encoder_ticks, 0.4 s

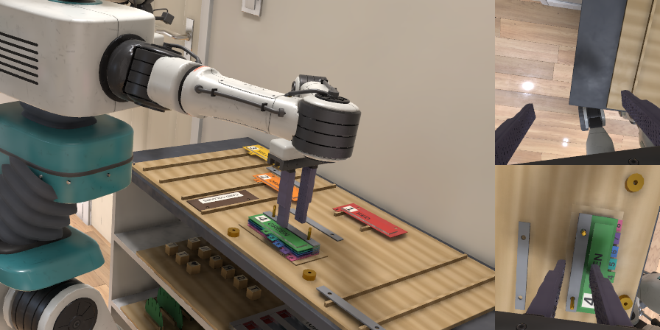R joints 71 90 -77 129 86 -85 -34, 315 -375 855, 0 0 -100, -96 28 0, 36. L joints 101 46 -90 113 -80 94 -112, 410 180 953, 0 0 -100, 0 -100 0, 128. Torso joints 317. Base. Camera -705 -971 1399, 76 54 -35, 61 -79 11
2860,3069,1169,3517,3031,1077,1656,36,3200,2566,1023,3329,1141,3120,769,128,317,0,0,2048

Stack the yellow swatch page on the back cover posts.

2899,3072,1221,3519,3090,1007,1654,36,3200,2566,1023,3329,1141,3120,769,128,317,0,0,2048
